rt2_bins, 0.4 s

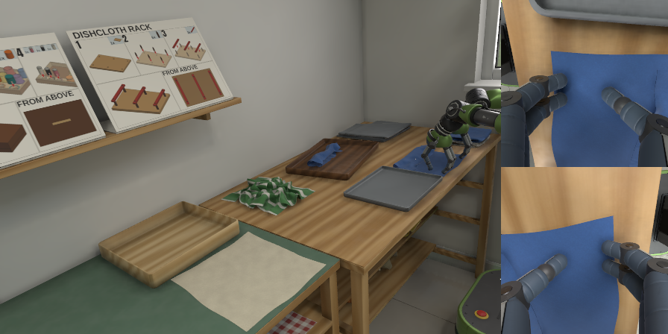R 364 -98 18, -1 -1 -100, -100 0 1, 37, tips 0 -28 145, 12 27 147, -12 26 147. L 362 83 18, -1 0 -100, 100 -1 -1, 37, tips 0 27 146, 12 -27 147, -12 -26 146. Base. Camera -188 1542 635, 70 -63 -35, -70 -71 -12

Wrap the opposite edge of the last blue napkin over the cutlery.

0 128 128 126 128 128 128 180 128 128 128 128 128 128 128 128 128 128 128 127 128 128 128 181 128 128 128 128 128 128 128 128 128 128 128 128
